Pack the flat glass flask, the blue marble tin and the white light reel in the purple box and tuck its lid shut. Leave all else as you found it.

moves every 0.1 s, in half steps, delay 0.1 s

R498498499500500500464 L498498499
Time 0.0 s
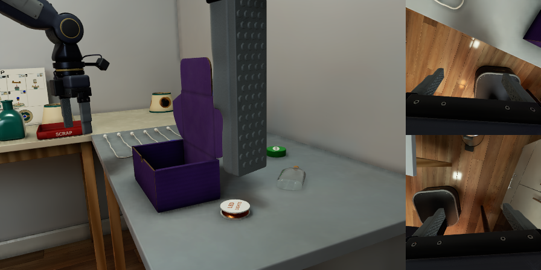C513 R514511278500600500566500425110e442427256 L421537447500600500566500425110e370439402

R497504508503496499500
R496510522504492499500
R496522543507484498500
R494534566510474495500
R493542580513468492500
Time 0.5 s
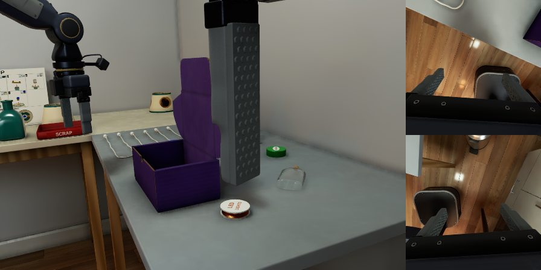C513 R513514284501600504572502431093e443427257 L421536447500600500566500425110e370439402

R492542582515468495500
R493544587515468495500
R493544587515468495500
R493544587515466493500
R492542584515468493500
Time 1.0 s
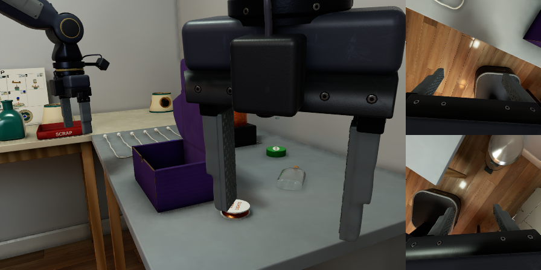C513 R512526307503598517590505456074e451429260 L421536447500600500566500425110e370439402

R491542586515468495500
R491544586515468495500
R492544584515468493500
R492542584515468493500
R492542584515466495500
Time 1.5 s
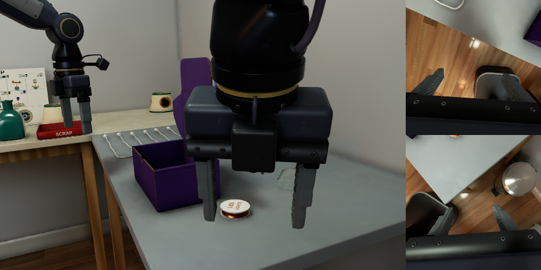C513 R510538330501595531599504485074e463435266 L421536447500600500566500425110e370439402

R490542581515468495500
R491536569512474496500
R494522549510480497500
R496510528507488498500
hold
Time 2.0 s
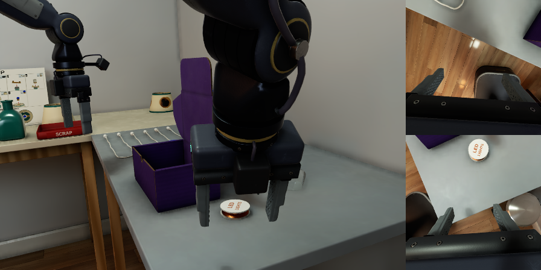C513 R508547348496592540600501509074e476444273 L421536447500600500566500425110e370439402

R498500499
hold
hold
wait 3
R497496497
hold
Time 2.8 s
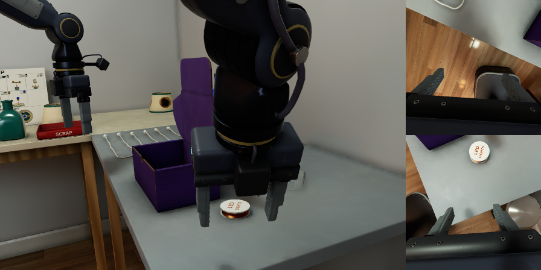C513 R508548348496591541600500510074e477445273 L421536447500600500566500425110e370439402

R498498499
hold
B501501499
B504507496
B510517489
B518529482
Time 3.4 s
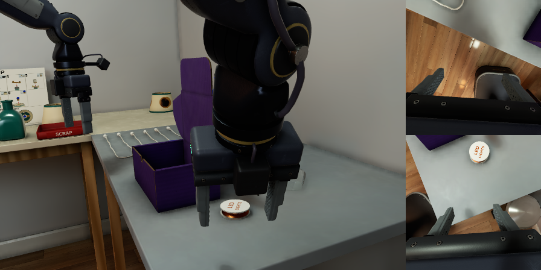C513 R508547348496591541600500509074e476445273 L422536447500600500565500424110e370439403

B525539476
B530548471
B532551468
B535554466
B534552467
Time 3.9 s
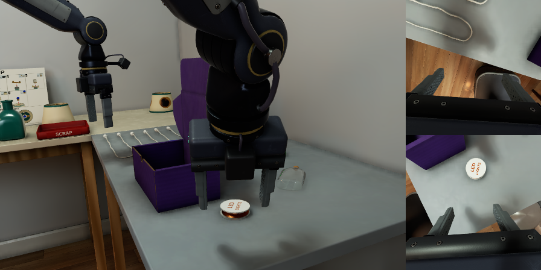C513 R508547360500591541600500500074e470445289 L431536467500600500558500419110e376439428

B531548469
B527543472
B521534479
B514523486
B507512492
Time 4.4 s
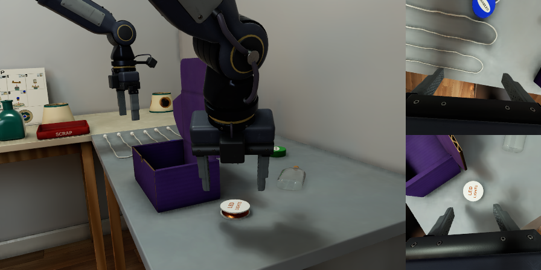C513 R509547375504591541599500490074e464445307 L444537489500600500549500413110e385439455

L499498496
hold
hold
hold
hold
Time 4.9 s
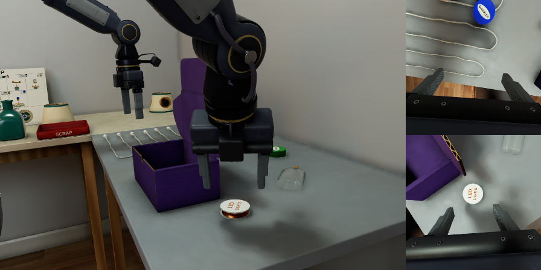C513 R510547375505591541599500488074e463445309 L446536491500600500548500412110e387439458

hold
hold
R499512510
R499526521
R501546534
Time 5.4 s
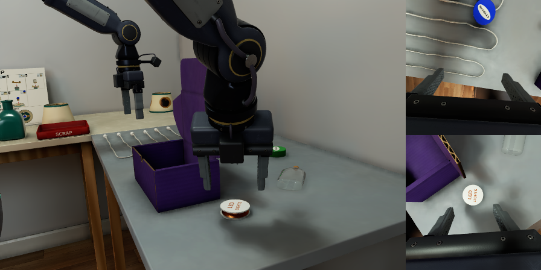C513 R510549377504591541599500488074e464445310 L446536491500600500548500412110e387439458

R501558539
R499556532
R501542522499500497468
R500524511
R498512506500500500500
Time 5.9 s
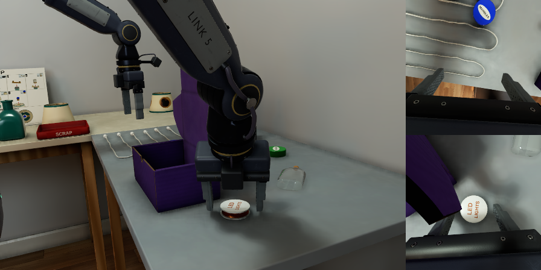C513 R510562385505591540599500488074e472453317 L446537491500600500548500412110e387439458

hold
hold
hold
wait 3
R498486493
R496468486
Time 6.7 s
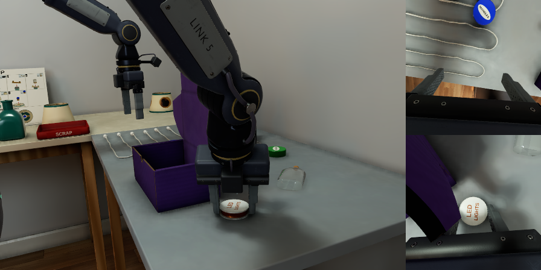C513 R510563385505591540599500488050e473454318 L446537491500600500548500412110e387439458

R491442478
R481424474500496500500
R459418484500490500500
R436422496500484500500
R423430507500480500500
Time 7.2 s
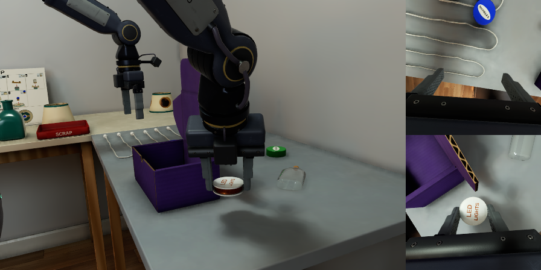C513 R506548381504591541600500491050e463444312 L446536491500600500548500412110e387439458

R420434516500478500500
R420442534500476500500
R425454552499474502500 L500500500500500500464
R439476572499474502500 L511504504500502500500
R454494588502476501500 L528510512500504500500
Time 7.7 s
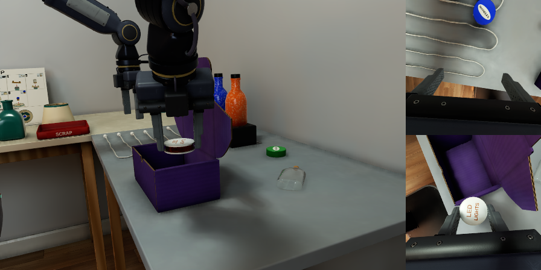C513 R486532387496592540599500512050e451435310 L446537491500600500548500412110e387439458

R466508596502478501500 L553520523500506500500
R474514597502478501500 L574526530500508500500
R478516594500480500500 L584530534501508498500
R478516586501482498500 L582530533501508498500
R482510564501488498500 L561522526501508498500
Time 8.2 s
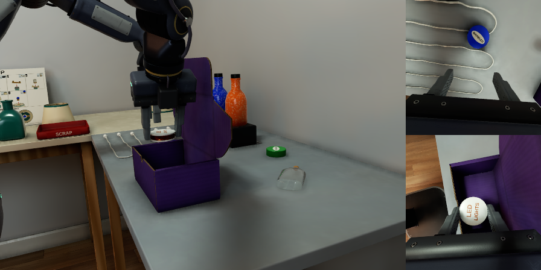C513 R477534412486591538595500532050e461441326 L462542497500600500543500410074e400450463

R487506542502492501500 L542514515
R493502519502496501500 L519504507
hold
hold
hold
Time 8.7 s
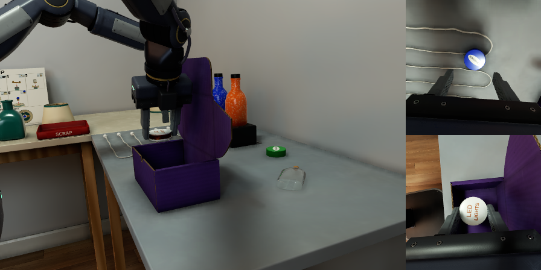C513 R475536423484591538592500539050e465444334 L472546502500600500540500408074e408460465

hold
hold
L499496497
L497496497
hold
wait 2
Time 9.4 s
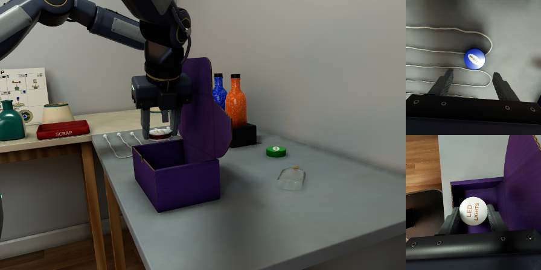C513 R475536422484591538592500539050e465444334 L471546501500600500540500408074e407459464

R501512503498500499500 L506512500500502500500
R504530506494500498500 L512530502
R509558512493500495500 L515556501
R509578512493500495500 L512568502
R502582505 L506560500
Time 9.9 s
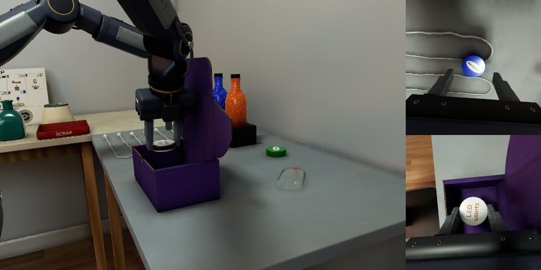C513 R476545424486593534592500539050e466447339 L474554502500600500539500408074e410464465

R499574502 L503542499502500501470
R499554497 L499522497
R499538497500500500510 L499512497
R499522497
R499512497
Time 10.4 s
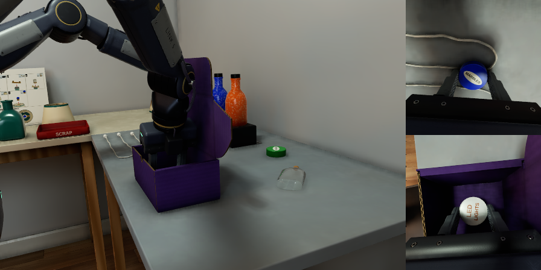C513 R476561425486593533592500539050e471455346 L475563502500600500539500408052e414470466

hold
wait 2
L498498499500500500490
hold
hold
R498484499 L499484497
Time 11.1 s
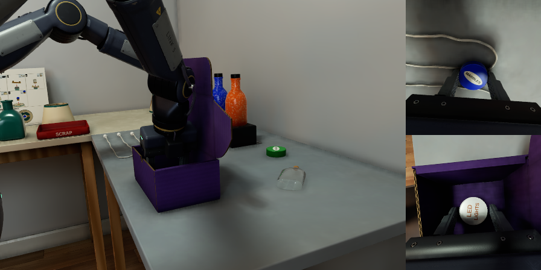C513 R476562425486593533592500539060e472456347 L475563502500600500539500408052e414470466

R498464499 L498464495
R496434499 L493438483
R495412496 L487424466
R497396490 L478432437
R503396480498504499514 L469450413
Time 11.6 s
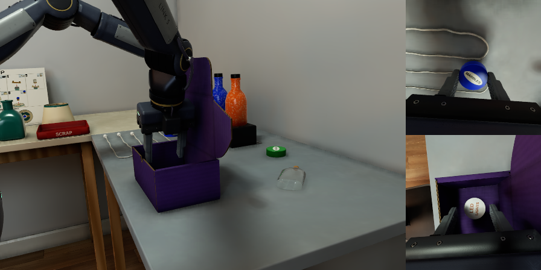C513 R476547425486593533592500539060e468450343 L473550497500600501539501408051e410462464

R513408456498510499500 L465462401
R521422433497516501500 L463464400
R526432420496520501500 L467466400
R527432418496520501500 L474470398
R527434418496520501500 L485474397498500499500
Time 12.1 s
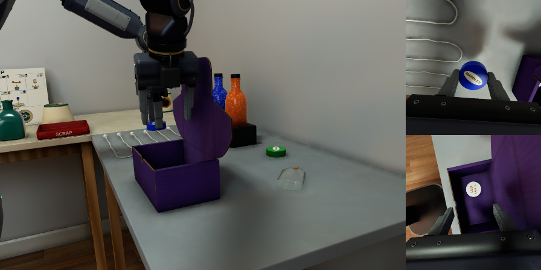C513 R481525410491594532596500527074e458438327 L465541471500600501539501408051e400443453

R533436418496522501500 L495478394
R542438428494526500500 L509482391
R555446441494530500500 L520488395
R565460461494534500500 L530494396
R569474480494536500500 L536498396
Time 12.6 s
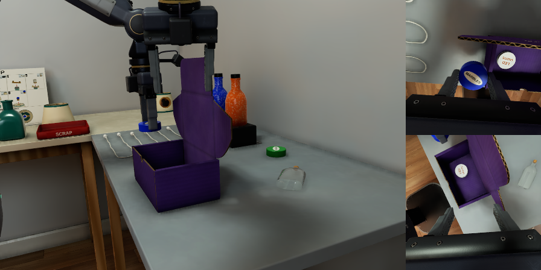C513 R492509391498596529600501504074e447431315 L466536444500600500539500408051e399437442

R570486499492536499500 L540498398
R575494509492536499500 L540498399
R581506518492536499500 L537500401
R582520525494534500500 L534500408
R582538533496528501500 L526498431
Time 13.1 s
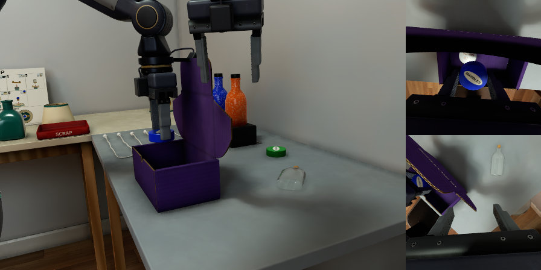C513 R513508393506597522596501471074e454435323 L477537417500600500539500408051e408439429

R576554537496522499500 L516498455
R565568540497514497500 L507498479
R555578543499506497500
R549584543
R547588542
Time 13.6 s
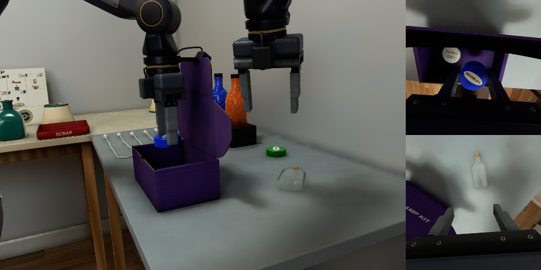C513 R531525402508598518590500457074e468449339 L480536409500600500539500408051e412441423

R545586541
R540578537
R531560528
R519538517
R509514510
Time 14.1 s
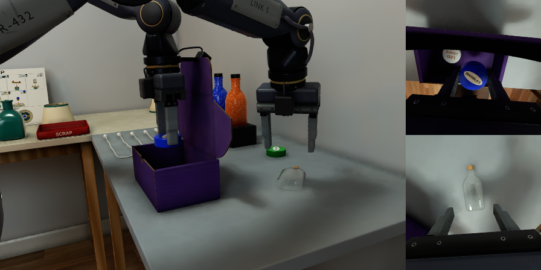C513 R542545412508598518591500458074e477468351 L480536409500600500539500408051e412441424

R501502503
hold
hold
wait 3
L496500501
hold
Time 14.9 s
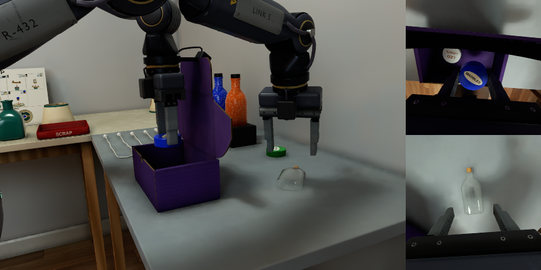C513 R543546412509598519591500458074e478470353 L480536409500600500539500408051e412441424

L497498501
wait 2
R500508506500498500500 L503512499
R501518515 L508530496
R504536525500496500500 L515556495
R505548527500496500500 L515574495
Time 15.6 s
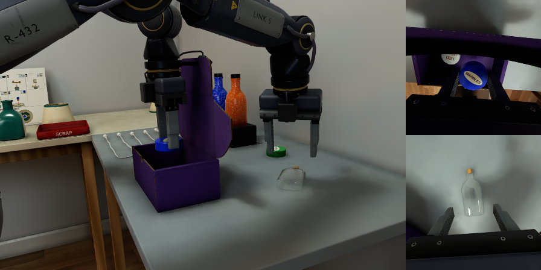C513 R543548414509598519591500458074e479473354 L481540409500600500539500408051e414443423

R504558518 L508582496
R501554509 L501574498
R498538499 L498554499
R496524499501500498468 L498538499500500500510
R498512499 L497522501
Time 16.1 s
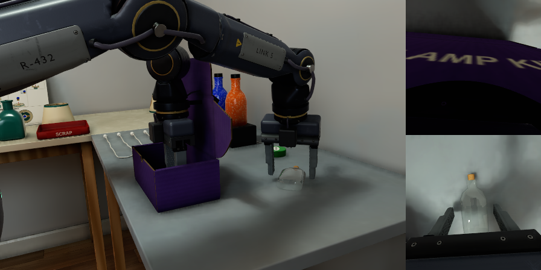C513 R544561418508598519592500460074e481483359 L484559408500600500539500408051e423452422

R498508499 L497510501
hold
L498500499
hold
hold
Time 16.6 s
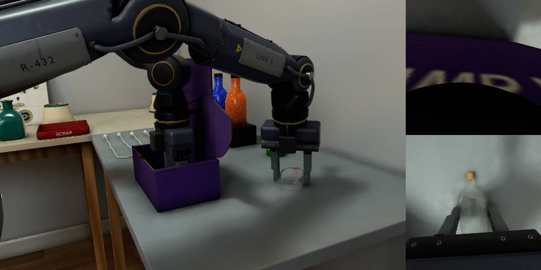C513 R544563418509598519592500460051e481484358 L483562408500600500539500408061e424453421

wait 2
R498480499 L496482499
R496460499 L496460499
R491428488500496500500 L494426498
R485408476500492500500 L494404500
R478402454500488500500 L490400509501508498500
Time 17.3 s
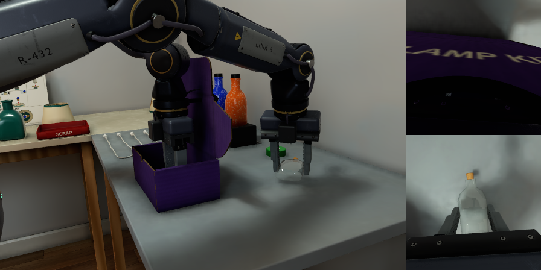C513 R544556417508598519592500461051e480479357 L483554408500600500539500408061e421449422

R471410439500484500500 L486412523500516500468
R466412427499482502500 L479440541500526500500
R464414428499482502500 L475468553500534500500
R466416429499482502500 L473484558500538500500
R466416429500480500500 L472486560500538500500
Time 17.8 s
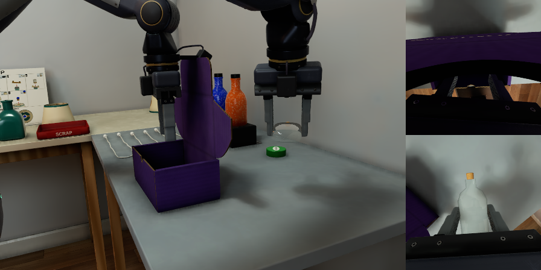C513 R537532401506598520597500474051e474457341 L479535415500600500522500402050e410440428

R462416427500478500500 L472484560500538500500
R454422431499476502500e464456434 L473484558500538500500
R440430435499470502500 L472484560500538500500
R429446441500466500500 L473486558500538500500
R422464456500464500500 L473486558500538500500
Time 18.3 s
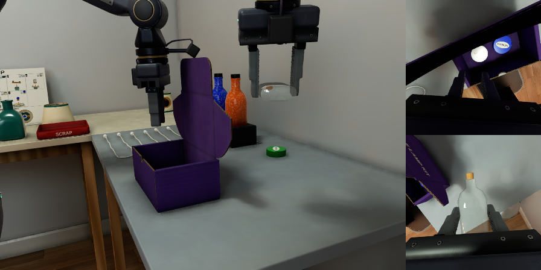C513 R526512383501598521600500496051e464443322 L473531431500600500487500401029e402438439

R418480467499462502500 L472484560500538500500
R414494478499460502500 L474484561500538500500
R415504489500462500500 L474486557500538500500
R410520509500466500500 L473484558500538500500
R412538533499472502500 L473484558500538500500
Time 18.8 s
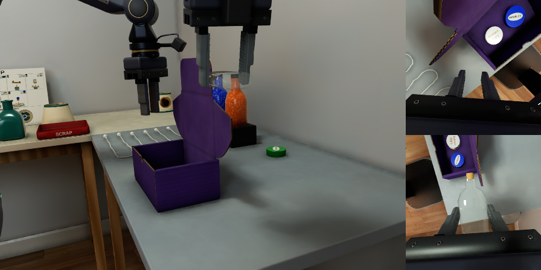C513 R504507375494598520595500530051e451434311 L466528447500600499453499411029e394437448

R426554559499482502500 L474484561502540501500
R446560574500492500500 L475486559500540500500
R459562581500500500500 L475486559500538500500
R462564584500504500500 L473484558500538500500
R466564584 L471484558501538498500
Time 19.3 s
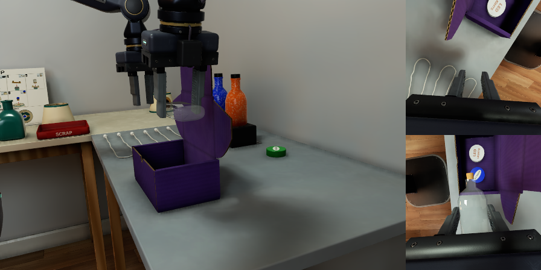C513 R487521390491598518590501543051e453435318 L460524462500600499425499433029e387437455

R468558578501504498500 L474484557501536498500
R475544559 L477486547500532500500
R484528539 L483490536502524501500
R492512516502502501500 L490494518502514501500
hold
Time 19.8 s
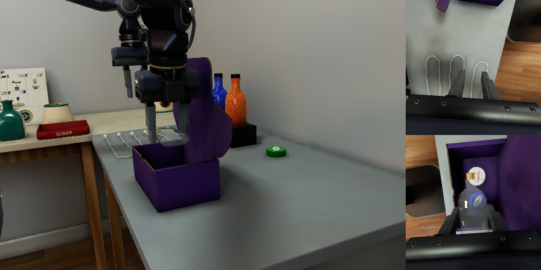C513 R480535408492598518592500540051e461441332 L454521476500600499409500459029e381437459

R499498497 L499498497
hold
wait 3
L499498496
hold
hold
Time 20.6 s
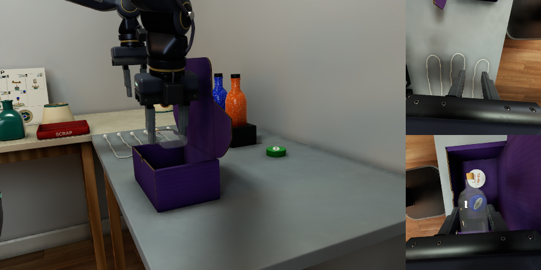C513 R480536409491598519592500540051e461441333 L453520477500600500408500461029e381437459

hold
R502510501
R505526504
R508550507
R510568508501502498500
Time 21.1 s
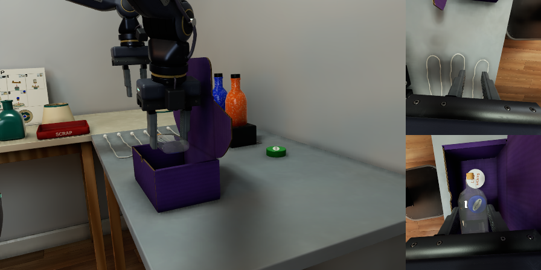C513 R481540409491598519592500540051e462442334 L453520476500600500408500461029e381437459

R507572505
R501564503
R498546499 L498498499
R499532497500498500510
R499518497500500500509
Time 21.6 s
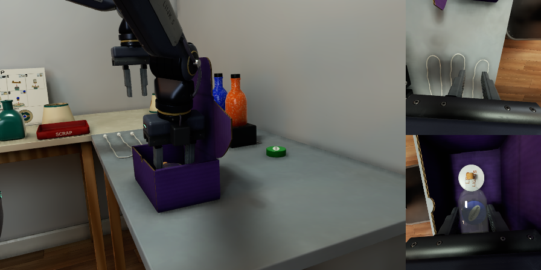C513 R482556411492598519592500539051e468449340 L453520477500600500408500461029e381437459

R499510497
hold
hold
hold
hold
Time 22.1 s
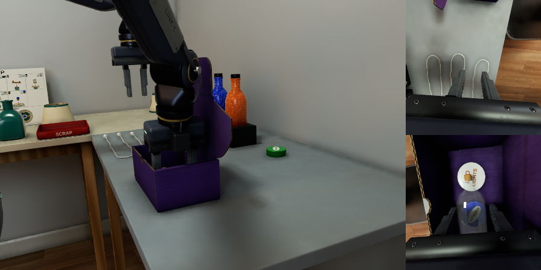C513 R482558410492598519592500539060e469451341 L453520477500600500408500461029e381437459

hold
hold
R498484499
R498464499
R496434499
R496412494
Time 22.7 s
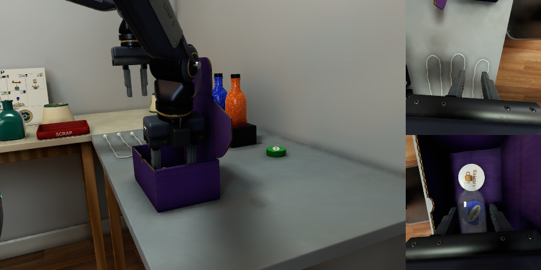C513 R482555410492598519592500539060e468449340 L453520477500600500408500461029e381437459

R493400485
R492398474500498500470 L501498496
R489402458 L510496491498500499500
R491410446 L522492480494500498500
R506412441 L540486463491500495500
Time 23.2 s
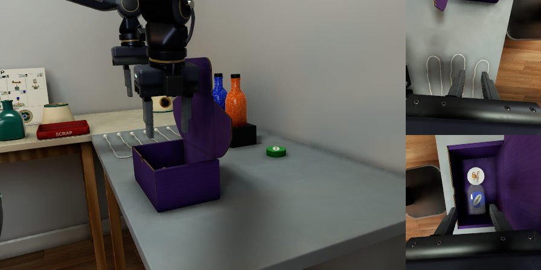C513 R481530405492598519592500540059e458438329 L454520476500600499408499461029e382437459

R528420444 L558480450489500494500
R560442457 L569478442487500493500
R585468470 L574478439486500493500
R596486481 L572478440486500493500
R593496488 L565478447487500493500
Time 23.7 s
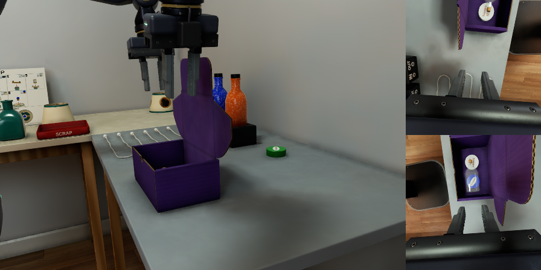C513 R492512393492598519592500540030e453435319 L470515463505599488408500461029e391441458

R573500492 L549480456489500494500
R546500495 L529488472492498497500
R520498497 L510494489
L501498496
hold
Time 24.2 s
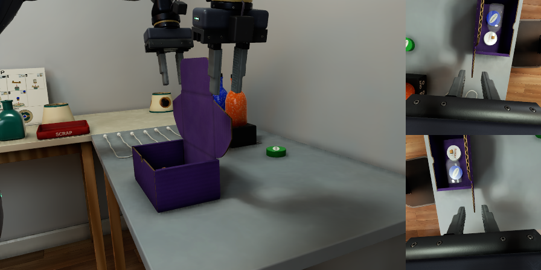C513 R508512391492598519592500540030e461440323 L481512454508598481408499460029e399445457

hold
hold
hold
L497498501
hold
L497498501
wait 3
R497510503 L499512497501502498500
